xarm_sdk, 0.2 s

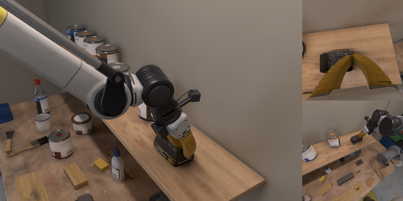R 441 -566 447, 33 -29 -90, -65 -76 0, 1. Camera -170 -613 942, 85 21 -48, 23 -97 0
arm.set_servo_cartesian([441.3, -566.0, 447.1, 179.9, -26.1, -40.2])
arm.set_gripper_position(4)

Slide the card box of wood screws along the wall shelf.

arm.set_servo_cartesian([441.2, -566.4, 446.6, 180.0, -26.0, -40.2])
arm.set_gripper_position(0)
